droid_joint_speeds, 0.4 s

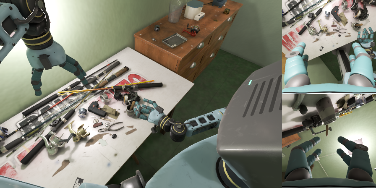R joints 40 36 -90 121 -44 -63 23, 457 16 109, 90 41 -13, -33 86 38, 42, tips 19 -29 131, 19 29 131, -19 29 131, -19 -29 131. L joints -22 136 41 91 -48 97 -61, 443 289 386, 0 0 -100, 0 -100 0, 112, tips 19 66 131, 19 -66 131, -19 -66 131, -19 66 131. Torso joints 595. Camera 60 190 734, 58 -25 -78, -36 -93 3

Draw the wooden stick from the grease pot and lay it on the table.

[0.01, -0.03, 0.01, -0.06, 0.01, 0.03, 0.02, 0.79, 0.000, 0.018, 0.000, 0.000, -0.021, -0.001, 0.000, -0.021, -0.001, 0.000, 0.021, -0.001, 0.00, 0.00, 0.00, 0.00, 0.00, 0.00, 0.00, 0.00, 0.000, 0.000, 0.000, 0.000, 0.000, 0.000, 0.000, 0.000, 0.000, 0.000, 0.000, 0.000, 0.000]
